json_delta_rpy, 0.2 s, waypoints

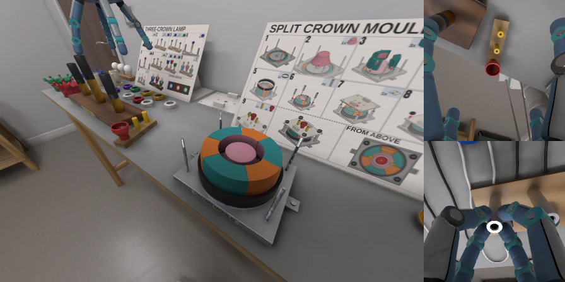R 126 -695 71, 0 1 -100, -97 -23 0, 13, tips 0 -13 123, 14 0 123, 0 14 124, -14 0 124. L 503 313 219, 0 -1 -100, 74 -67 0, 126, tips 0 73 123, 73 0 123, 0 -72 124, -73 0 123. Base. Head 11 38. Camera 160 17 249, 77 16 -62, 20 -98 0

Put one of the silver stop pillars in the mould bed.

{"right": {"position": {"x": 0.1, "y": 0.1, "z": 0.0}, "grip": 0.00, "thumb": {"thumb_x": 0.0, "thumb_y": 15.4, "thumb_z": -9.5}, "index": {"index_x": -23.4, "index_y": 0.0, "index_z": -15.3}, "middle": {"middle_x": 0.0, "middle_y": -24.4, "middle_z": -15.5}, "ring": {"ring_x": 23.9, "ring_y": 0.0, "ring_z": -15.3}}, "left": {"position": {"x": 0.2, "y": 0.6, "z": 0.4}, "grip": 0.99, "thumb": {"thumb_x": 0.0, "thumb_y": -0.1, "thumb_z": 0.0}, "index": {"index_x": -0.5, "index_y": 0.0, "index_z": 0.2}, "middle": {"middle_x": 0.0, "middle_y": -0.9, "middle_z": -0.3}, "ring": {"ring_x": 0.0, "ring_y": 0.0, "ring_z": 0.2}}, "base": {"forward": 0.8, "left": 0.0, "turn_left": 0.0}, "head": {"pan": -0.4, "tilt": -0.1}}
